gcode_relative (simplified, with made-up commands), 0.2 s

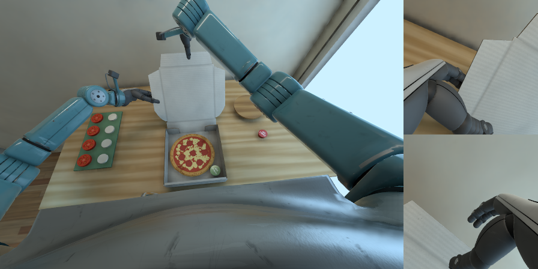R 666 -15 1104, 28 0 -96, 96 -2 28, 67, tips 15 6 124, 21 88 125, 4 88 125. L 555 144 954, -3 -90 -42, -82 -22 52, 69, tips 15 -5 124, 21 -89 125, 4 -89 125. Base. Camera 110 -7 1415, 47 -5 -88, -11 -99 0

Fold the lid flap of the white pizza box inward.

T1 G91 G1 X0.0 Y0.0 Z0.0 A0.0 B0.0 C0.0 S67.8
T2 M100 (index) 1.1 0.6 0.0
